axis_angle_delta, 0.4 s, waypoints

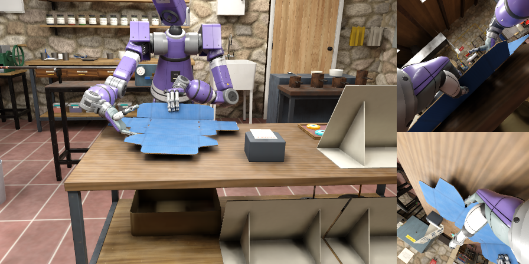R 656 -190 85, 31 93 18, 16 13 -98, 96, tips 15 -12 123, 21 106 124, 4 107 125, -12 107 121. L 438 -49 78, 63 -8 -77, -72 30 -62, 0, tips 16 -38 124, 22 -51 126, 4 -49 123, -12 -45 121. Base. Camera 1902 -138 416, -95 14 -29, 14 99 1

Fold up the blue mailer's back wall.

right position: 0.0 0.0 0.1; rotation: 0.45 -0.88 -0.15 0.1; thumb: -0.1 0.1 0.0; index: 0.0 -0.1 0.0; middle: 0.0 0.0 0.0; ring: 0.0 0.0 0.0
left position: 0.0 0.0 -3.3; rotation: 0.38 0.92 -0.05 7.9; thumb: 0.1 -2.3 -1.0; index: -0.3 1.8 -0.8; middle: 0.0 0.3 -0.2; ring: 0.1 0.2 -0.1
